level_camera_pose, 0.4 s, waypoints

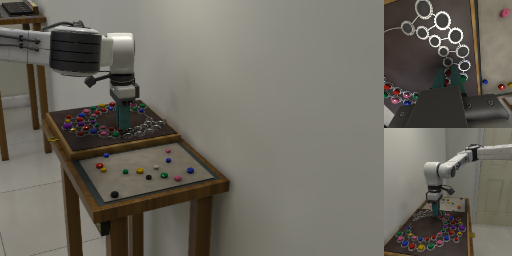R -179 551 1281, 0 100 0, 40 0 -92, 16. Base. Camera 600, 1 40 92, 100 -4 0
R455638570500600500540500408016 B500500500

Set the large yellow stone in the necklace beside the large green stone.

R468635536500600500540500408026
